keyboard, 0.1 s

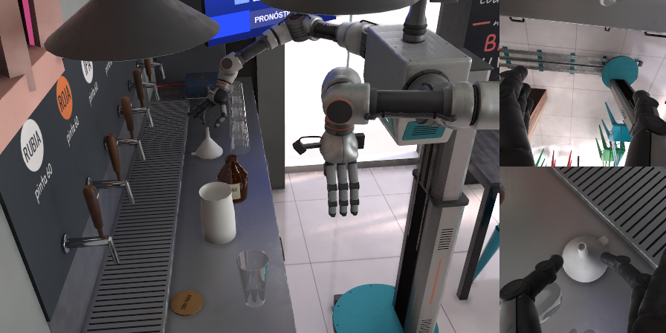R -200 875 1776, -36 76 -53, -83 0 56, 46, tips 0 -34 145, 23 101 131, 0 30 146, -23 102 130. L 165 599 865, 0 100 0, -8 0 100, 126, tips 0 76 145, 23 -74 147, 0 -74 147, -23 -74 147. Base. Camera 1008, -2 53 85, 100 4 0

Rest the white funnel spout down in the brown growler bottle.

R> a1 f4 s2 x8 index 0 0 1 middle 0 -5 -1 ring 0 -2 2
